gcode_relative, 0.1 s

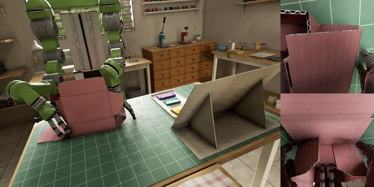R 493 -117 31, 3 58 -82, -100 5 0, 125, tips 18 -76 144, 18 65 146, -18 89 139, -18 -80 144. L 510 119 15, 1 1 -100, 4 100 1, 126, tips 18 74 147, 18 -75 147, -18 -75 146, -18 74 147. Base. Camera 1206 87 453, -89 19 -41, 25 96 -9

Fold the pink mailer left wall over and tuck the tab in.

T1 G91 G1 X0.1 Y-0.6 Z0.5 A0.0 B0.0 C0.0 S118.8
T1 M100 (middle) 0.0 -1.3 0.3
T2 G91 G1 X0.0 Y0.0 Z0.0 A0.0 B0.0 C0.0 S117.6
